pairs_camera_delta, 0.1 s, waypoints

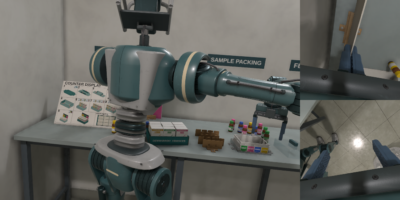R 488 141 865, -8 97 21, 82 18 -54, 90. L -4 -18 1578, -7 98 20, -8 20 -98, 1. Base. Camera 482, 7 -97 -21

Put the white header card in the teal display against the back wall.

R: position x=+1 y=+0 z=-1 | L: position x=+2 y=-29 z=-6 rotation rx=+0.4 ry=+0.1 rz=-0.7 grip=-1 | base forward=+0 left=+0 turn_left=+0.0
